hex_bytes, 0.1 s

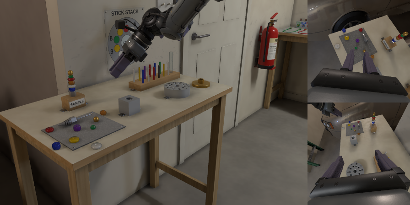R 72 214 1331, -56 57 -60, -73 1 69, 94. L -130 267 939, -65 75 -11, -20 -2 98, 28. Base. Camera 469, 0 37 93, 100 1 0

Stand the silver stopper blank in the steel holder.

80080080080080080000085289C8CE89F7B4751B31800800800
